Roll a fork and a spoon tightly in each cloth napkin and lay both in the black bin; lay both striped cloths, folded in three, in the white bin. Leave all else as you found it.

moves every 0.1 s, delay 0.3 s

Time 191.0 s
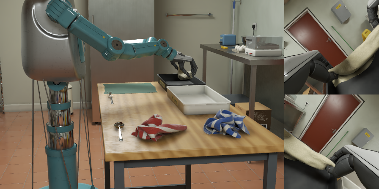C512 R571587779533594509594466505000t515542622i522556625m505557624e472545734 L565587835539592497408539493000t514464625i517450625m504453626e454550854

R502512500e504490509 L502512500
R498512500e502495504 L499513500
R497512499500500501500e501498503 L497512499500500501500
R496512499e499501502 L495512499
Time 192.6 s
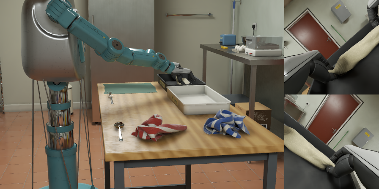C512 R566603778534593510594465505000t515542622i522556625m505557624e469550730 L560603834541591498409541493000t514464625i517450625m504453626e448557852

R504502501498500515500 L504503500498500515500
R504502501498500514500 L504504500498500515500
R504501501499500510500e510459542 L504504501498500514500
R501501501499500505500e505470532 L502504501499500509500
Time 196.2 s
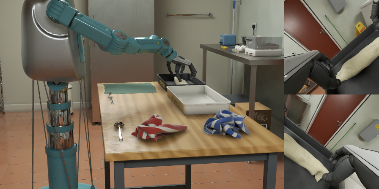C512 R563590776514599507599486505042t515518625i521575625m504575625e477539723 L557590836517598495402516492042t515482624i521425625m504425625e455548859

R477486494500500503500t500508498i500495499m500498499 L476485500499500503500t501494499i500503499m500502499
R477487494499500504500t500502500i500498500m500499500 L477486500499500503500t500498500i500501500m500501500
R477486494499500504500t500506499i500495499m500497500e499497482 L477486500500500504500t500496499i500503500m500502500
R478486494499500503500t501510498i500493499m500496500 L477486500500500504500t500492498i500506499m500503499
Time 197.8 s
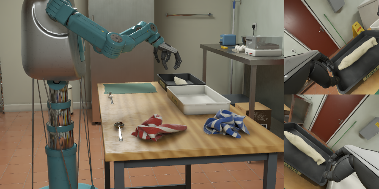C512 R543572771506600507600494505030t515524625i521569625m504570625e471540710 L536572837509599494401508492029t515475624i521431626m504431625e445550866

R500492500e489500515 L500493500e497492490
R500499500e493504510 Le499499494
Re498504504
hold
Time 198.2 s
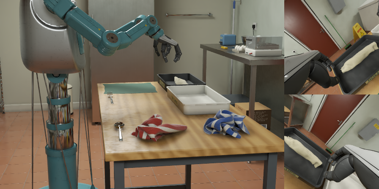C512 R543564771505600507600494505030t515524625i521569625m504570625e466538717 L536563837509599494401508492029t515475624i521431626m504431625e444544862

hold
hold
B499497500
B497490500
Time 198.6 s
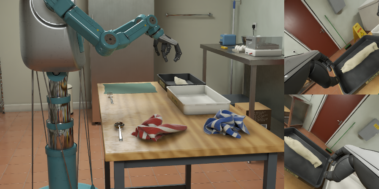C512 R543564771506600506600494505030t515524625i521569625m504570625e465540718 L536564837509599494401508492029t515475624i521431626m504431625e444544861

B495482500
B494474500
B492466500
B490459500
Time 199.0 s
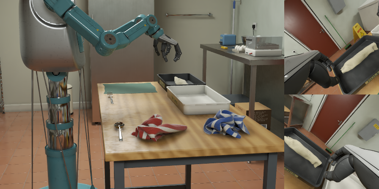C512 R543564769506600506600494505030t515524625i521569625m504570625e464539714 L536564835509599494401508491029t515475624i521431626m504431625e443544857

B488453500
B486448500
B485443501
B484439501
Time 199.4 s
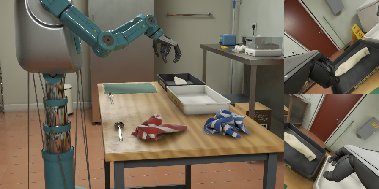C512 R541564752506600506600494505030t515524625i521569625m504570625e462539697 L534564818509599494401508492029t515475624i521431626m504431625e441544840

B484436500
B483434500
B483432500
B483432500
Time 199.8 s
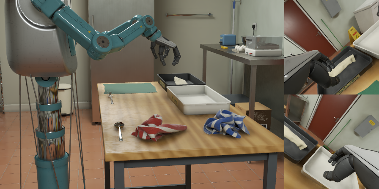C512 R537564726506600506600494505030t515524625i521569625m504570625e459539670 L530564792509599494401508491029t515475624i521431626m504431625e437544813

B483433500
B483435500
B484437500
B485441501
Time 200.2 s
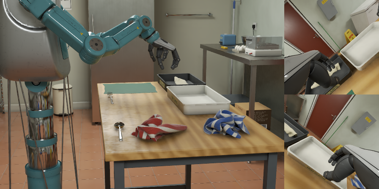C512 R533564696506600506600494505030t515524625i521569625m504570625e454539639 L526564762509599494401509491029t515475624i521431626m504431625e433544782

B486445501
B487450500
B488456500
B490463500
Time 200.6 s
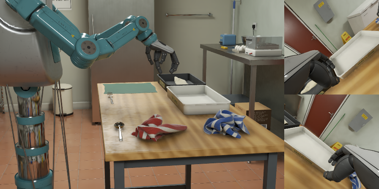C512 R529564668506600507600494505030t515524625i521569625m504570625e451539612 L522563734509599494401509491029t515475624i521431626m504431625e429544755

B493470500
B495478500
B496486500
B498494500
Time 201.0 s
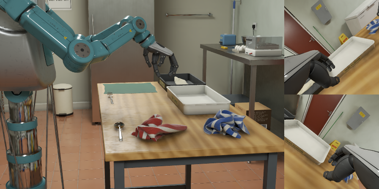C512 R526564649506600507600494505030t515524625i521569625m504570625e449539595 L519563715509599494401509491029t515475624i521431626m504431625e427544738

hold
hold
hold
hold
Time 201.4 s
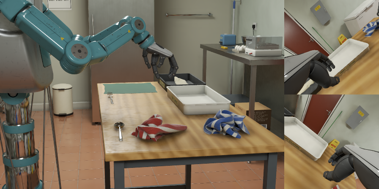C512 R526564644506600507600494505030t515524625i521569625m504570625e448539591 L519563710509599494401509491029t515475624i521431626m504431625e426544734

hold
hold
hold
R488500487t500503500i500497500m500497500 L486502507i500502500
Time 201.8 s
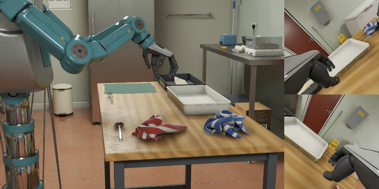C512 R526564644506600506600494505030t515524625i521569625m504570625e448539591 L519563710509599494401509491029t515475624i521431626m504431625e426544734

R475500474499499501500t500506499m500499500 L471504514501500501500t500495499i500505499m500502499
R468501467t500502500i500498500m500499500 L461505518501499502500t500498501i500502500m500503500
R467502466499499501500t500504499i500498499m500499500 L460506518501499502500t500497500i500503499m500502500
R466506464498499502500t500499500i500499500m500498500 L460510519501499502500t501492498i500506498m500503499
